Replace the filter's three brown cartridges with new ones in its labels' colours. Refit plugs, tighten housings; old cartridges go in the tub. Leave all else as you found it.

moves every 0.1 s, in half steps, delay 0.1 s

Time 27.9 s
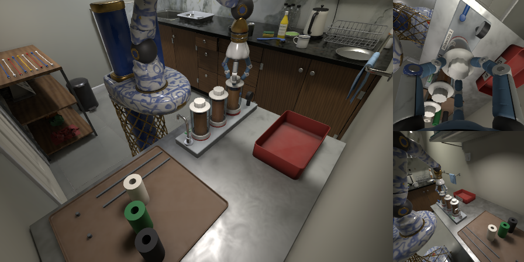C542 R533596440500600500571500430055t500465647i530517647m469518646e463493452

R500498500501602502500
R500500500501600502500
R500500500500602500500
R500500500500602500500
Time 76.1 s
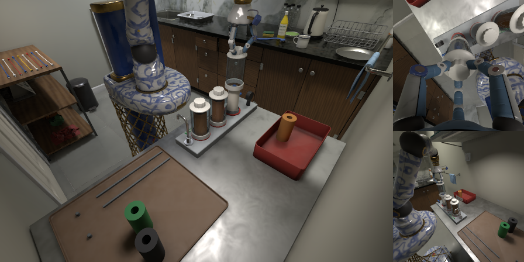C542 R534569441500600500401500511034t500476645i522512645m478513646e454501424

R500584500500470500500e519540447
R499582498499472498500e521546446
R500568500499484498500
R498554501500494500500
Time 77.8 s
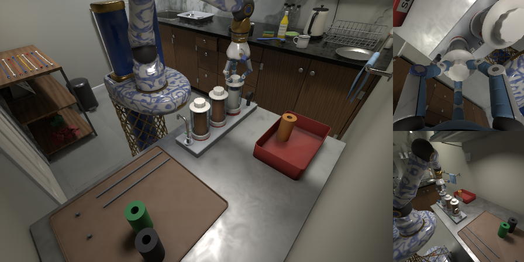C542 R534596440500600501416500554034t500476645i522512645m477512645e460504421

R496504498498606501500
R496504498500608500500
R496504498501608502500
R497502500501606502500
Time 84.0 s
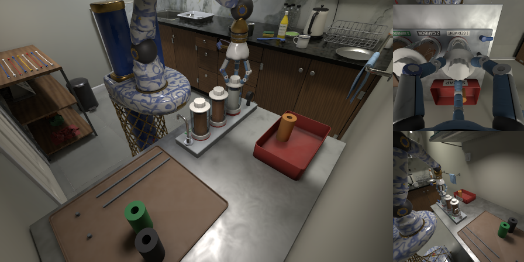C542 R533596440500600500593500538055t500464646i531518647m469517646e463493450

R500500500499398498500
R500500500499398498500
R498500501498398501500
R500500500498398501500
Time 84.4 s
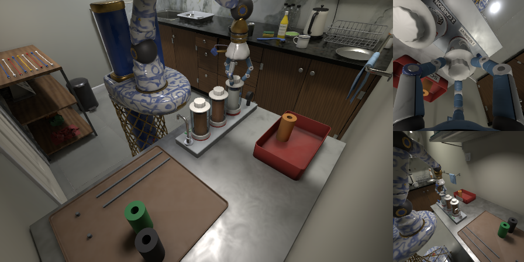C542 R533596440500600500540499592055t500464646i531518647m469517646e462493448

R500500500500398500500
R499500498500398500500
R499500498500400500500
R500500500500400500500
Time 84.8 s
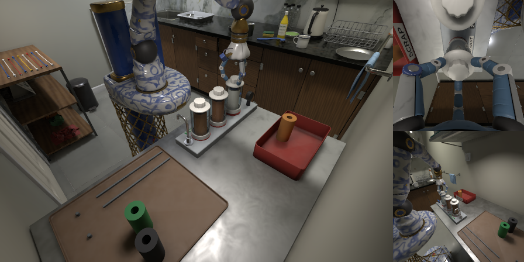C542 R533596440500600500463500593055t500464646i531518647m469517646e462494444

R498500501500398500500
R500500500500398500500
R500500500500398500500e494510467
R499500498500404500500e490520441
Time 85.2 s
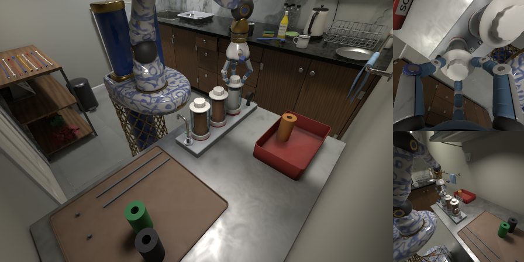C542 R533596440499600500413500549055t500464646i531518647m469517646e461496439

R499500498502438499500
hold
R500500503500498500500e500504493
hold
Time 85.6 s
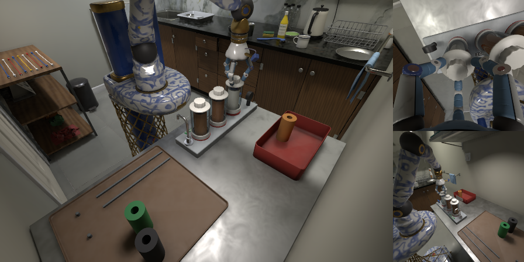C542 R533596440500600500400500494055t500464646i531518647m469517646e460499431

hold
R500500500500504500500t500502500i498499500m501500500
R500500500500506500500t500507500i493496500m506497500e500504493
R500500500500506500500t500511500i490494500m510495500e500506486
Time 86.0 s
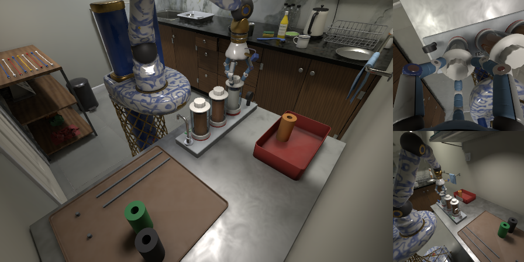C542 R533596440500600500400500495055t500465646i531518647m469517646e460499431

R500500500500510500500t500511500i490494500e500504490
R500500500500526500500t500502499i496498498m503498499e500500503
R499500498500546500500t500511495i486492493m513492494
R499500498500572500500t500523488i473485482m526484483
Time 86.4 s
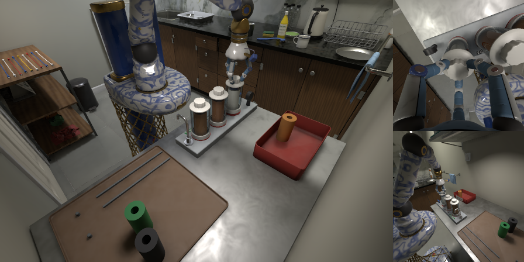C542 R534596441500600500400500502038t500472647i523513647m477514646e460500429

R500500500500592500500t500527486i470483480m531481480
R500498500500600500500t500529484i468482477m533480476
R500498500500602500500t500528485m532480477e506484540
R499498498500602500500i469481478
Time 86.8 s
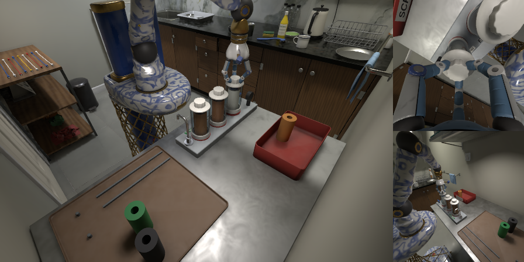C542 R533597441500600500418500557034t500474645i520512645m478514645e461497436

R499498498500602500500t500527486m532479477
R500498497500602500500
R500498497500602500500
R500496497500602500500
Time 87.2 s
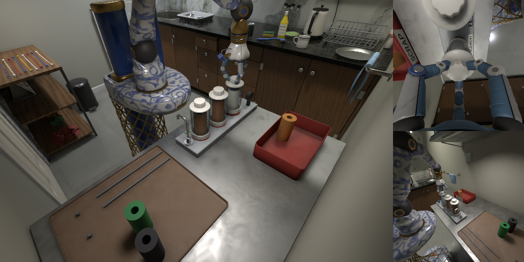C542 R533597441500600500482500598034t500475645i520512645m478514645e462495443

R500496497500600500500
R500498497500602500500
R500498497500602500500m531477477
R499496496501602502500
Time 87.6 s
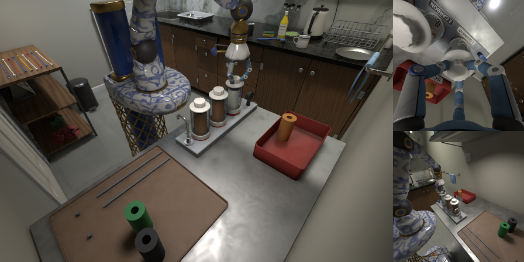C542 R533597441500600500557500582034t500475645i521512645m479515645e462494447

R499496496501600502500
R498498497500602500500
R498496497500602500500
R498496497500600500500
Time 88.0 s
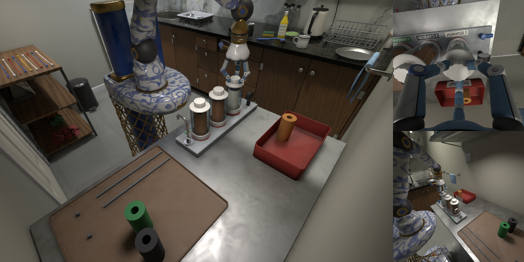C542 R534597441500600500598500519034t500475645i521512645m479514645e463493450

R498498497500602500500
R498496497500602500500
R498496497501602502500
R496498498501602502500m529477477
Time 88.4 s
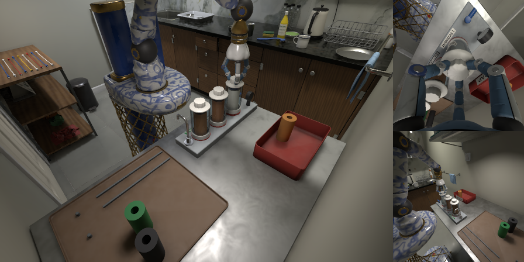C542 R534597441500600500577500436034t500474645i521512645m479514645e464493452

R497498500500602500500
R497496500500602500500
R497496500500602500500
R497496500501602502500
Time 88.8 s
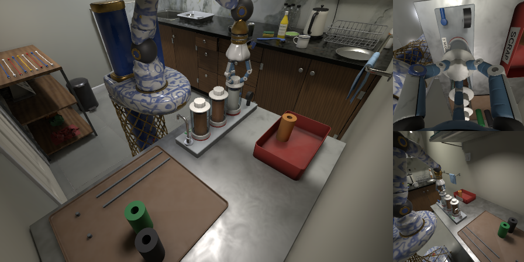C542 R534597440500600500510500400034t500474645i521512645m479514645e464493454

R497496500501600502500
R498496501500602500500
R498496501500600500500
R498496501500602500500
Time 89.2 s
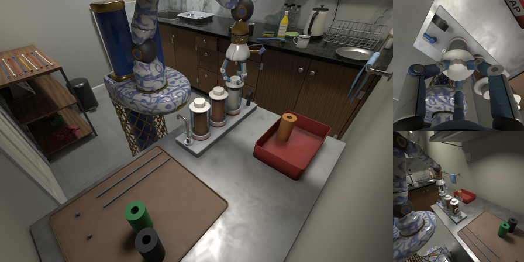C542 R533597440500600500437500422034t500474645i521512645m479513645e465493456

R500496500500602500500
R500496500500600500500
R500496500502594499500m530476477
R501496502502558499500
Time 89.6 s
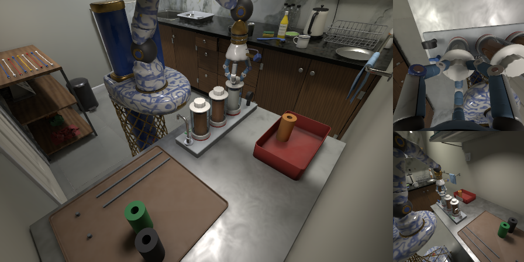C542 R533598440500600500401500489034t500474645i520512645m479513645e465493458

R501496502500520500500
hold
hold
Rt500523489i474485484m526482483
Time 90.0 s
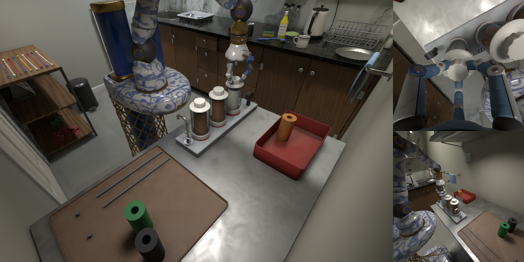C542 R533598440500600500401500515034t500474645i520512645m479513645e465493459

R502494499t500509496i489494495m510492495
R502494499500494500500t500499500i500500501m500500501
R500494500500486500500t500499500i501500500m499500500
R501496502500468500500t500498500i502500500m499500500
R500500500500450500500t500498500i502500499m499501499
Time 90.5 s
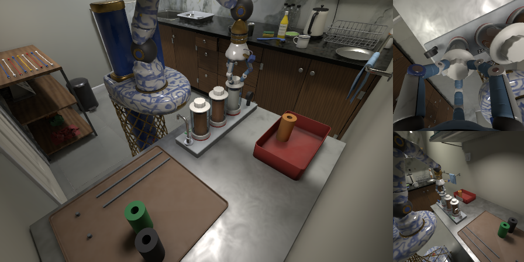C542 R533597440500600500400500508039t500472646i522514646m476514646e465493459

R500500500500428500500t500495500i505502499m496503499
R500500500500408500500t500494500i507503500m494504500
R500500500500398500500t500495501m494503501
R500500500499398498500i504502501
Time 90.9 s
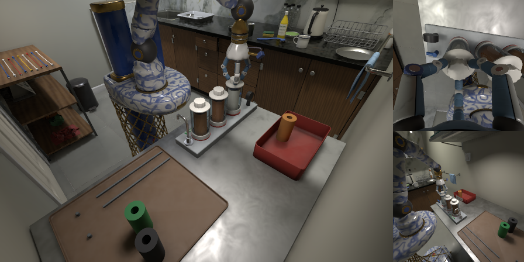C542 R534597440500600500413500450049t500467646i527516645m472517645e465493458

R499500498499398498500
R497500500500398500500i501501501
R500500500500398500500
R500500500500398500500
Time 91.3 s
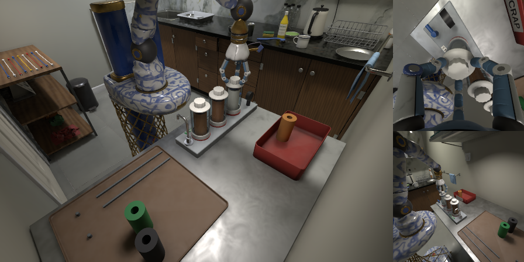C542 R533597440500600500474500403054t500465647i530517646m470518646e465493456

R500498500500396500500
R500498500500398500500
R500500500500398500500
R500500500500396500500
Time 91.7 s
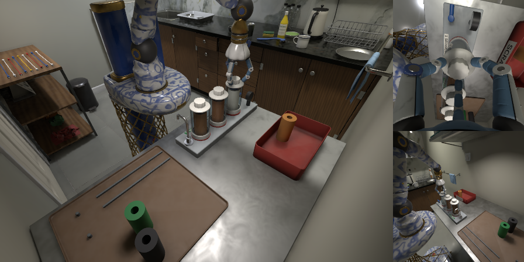C542 R533597440500600500550500413054t500465647i531518647m470518646e464493454

R500500500500396500500t500499500
R500500500499398498500
R499500498499398498500
R499500498500398500500
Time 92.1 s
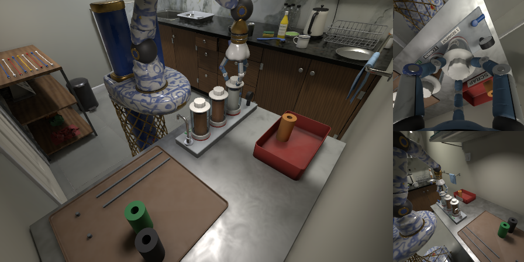C542 R533597440500600500597499475055t500464647i531518647m470518646e464493452

R500500500500398500500
R500500500500398500500
R500500500498398501500
R500498500500398500500
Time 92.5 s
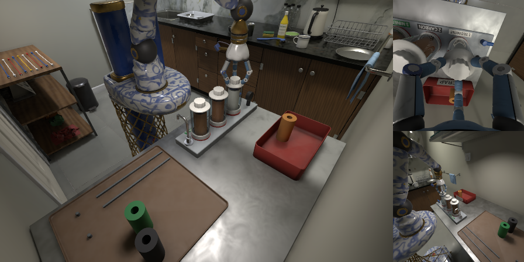C542 R533597440500600500586500551055t500464647i531518647m470518646e463493450

R499498498500398500500
R499500498499396498500
R500500500500396500500
R500500500500396500500
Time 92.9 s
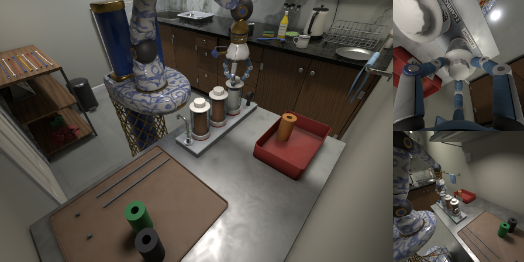C542 R533597440500600500524500597055t500464647i531518647m470518646e463494447

R500500500500398500500
R498500501499398498500
R498500501499398498500
R500500500500398500500
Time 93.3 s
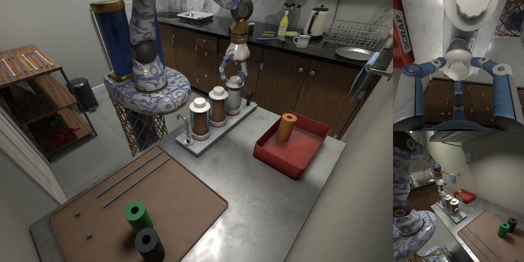C542 R533597440500600500449500586055t500464647i531518647m470518646e462494443

R500500500500396500500
R500500500500400500500
R497500500500406500500e496514463
R499500498500412500500e493526437
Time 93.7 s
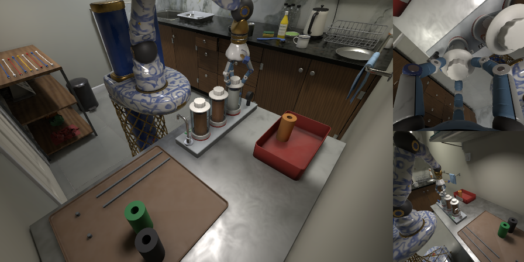C542 R533597441500600500403500525055t500464647i531518647m470518646e461496438

R499500498500436500500e492532430
R502500499500472500500
R501500502
hold
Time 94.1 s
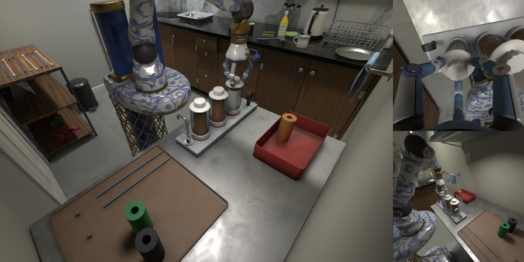C542 R534597440500600500401500487055t500464647i531518647m470518646e460501427

hold
R499500498500504500500t500506500i495497500m505497500
R500500500500506500500t500512500i490494500m509494500e499504491
R500500500500506500500t500512500i490494500m510494500e499506488
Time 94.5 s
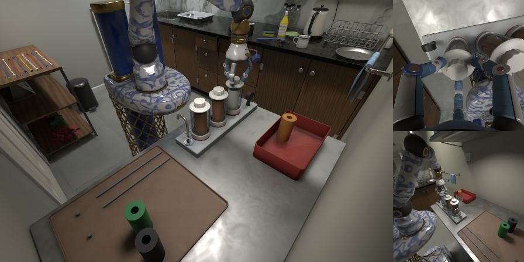C542 R533597440500600500401500489050t500467647i529517647m471517646e460501427

R499500498500506500500t500503499i495497499m504497499
R498500501500518500500t500512494i485491492m516491492
R497502500500538500500t500524488i472484482m529483482
R499502498500564500500t500530483i466482475m534480475
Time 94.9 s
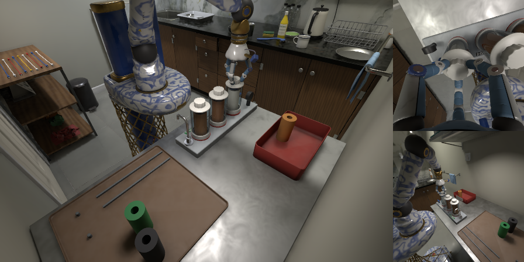C542 R533597441500600500400500501036t500473646i521511646m478513646e460501426

R500500500500588500500i467483477m533480477
R500500500500602500500t500528485
R499500498500606500500m532479477
R499500498500606500500
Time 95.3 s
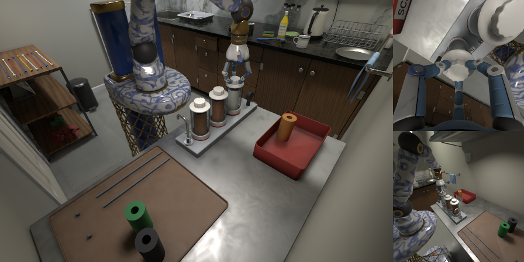C542 R533598441500600501423500563034t500474645i521511645m478514645e461498433

R499500498500604500500
R500500497500604500500
R500500497498606501500
R500500497498606501500
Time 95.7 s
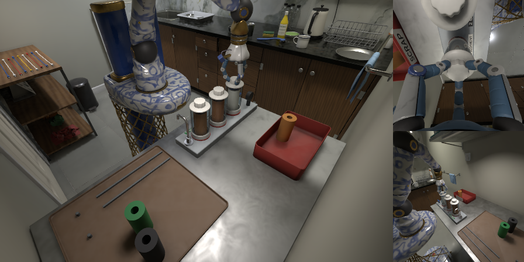C542 R533598441500600501492499600034t500475645i521512645m478514645e462495440

R500498497500604500500
R499498496500604500500
R499500496500604500500
R498498497500604500500m531477476
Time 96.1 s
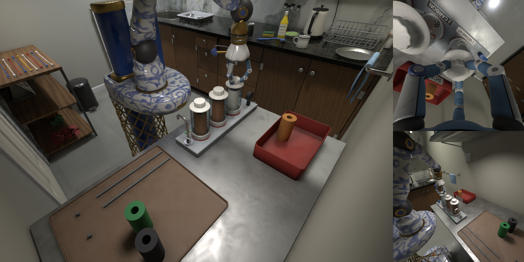C542 R533598441500600500566500575034t500475645i521512645m479514645e463494445

R498498497500604500500
R498500497501606502500
R498498497501606502500
R498498497501606502500
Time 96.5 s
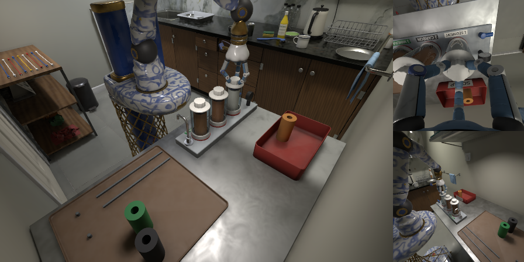C542 R534598441500600500600500505034t500475645i521512645m479514645e463494449

R498498497500606500500
R498498497500604500500
R496498498501604502500
R496498498501604502500
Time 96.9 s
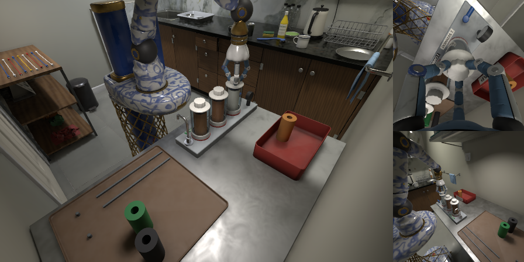C542 R534598441500600500573500431034t500474645i521511645m479514645e464493452

R496498498501606502500t500527486i466483477m530476477
R496498498500606500500
R497498500500604500500
R497498500501604502500
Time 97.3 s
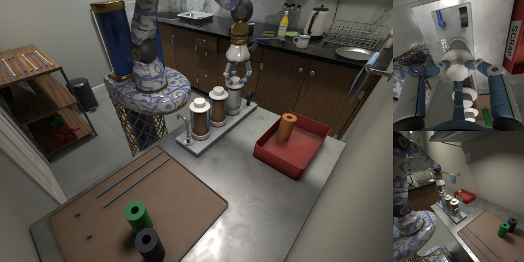C542 R534598440500600500500500400034t500474645i521511645m478513645e465493454

R497498500501604502500
R498498501500606500500
R498498501500604500500
R498498501501604502500
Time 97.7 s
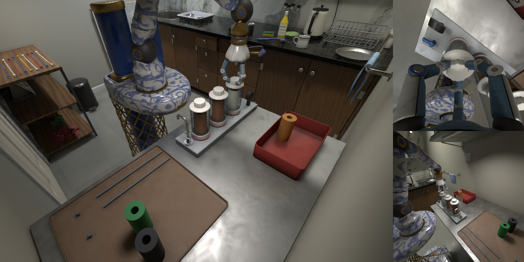C542 R533598440500600500428500430034t500474645i521511645m478513645e465493456

R498498501501604502500
R498498501500578500500
R500498500500534500500
R500498500500508500500i466485478m529475477
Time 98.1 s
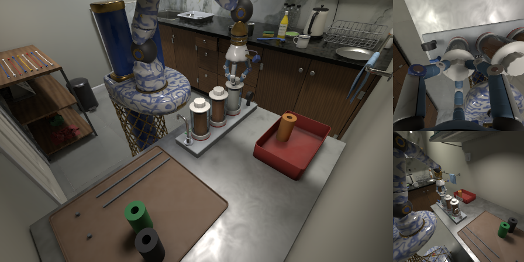C542 R533598440500600500401500487034t500474645i522510645m479514645e466493458

hold
hold
R500498500500506500500i465486477
R500498500500516500500
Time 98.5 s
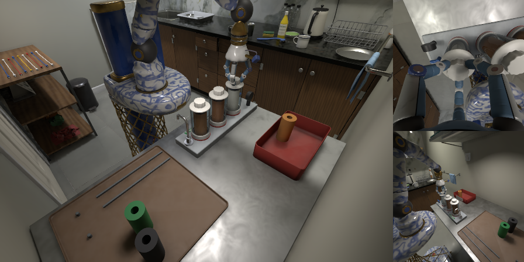C542 R533598440499600500401499488034t500474645i522510645m479514645e466493458

R500498500502516499500
hold
R500498500500504500500i464488477m527473477
hold
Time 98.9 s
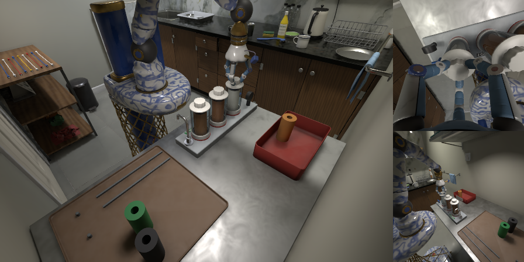C542 R533598440500600500400500494034t500474645i522510645m480514645e466493458

hold
R500498500500508500500
R500498500500514500500m527472477
R502498499500514500500
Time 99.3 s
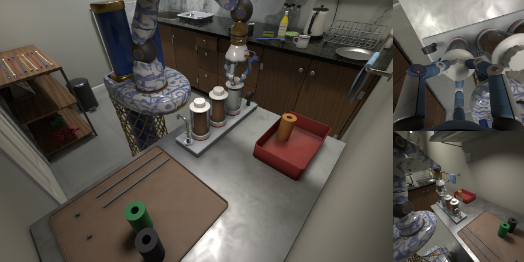C542 R533598440500600500400500497034t500474645i522510645m480514645e466493458

hold
Ri463490477m526471476
hold
Rt501526487i464489478m527472477
Rt500513495i482493492m515488492
R500498500502502499500t500499500i500500501m501500500
R500498500500500500500i501500500m499500500
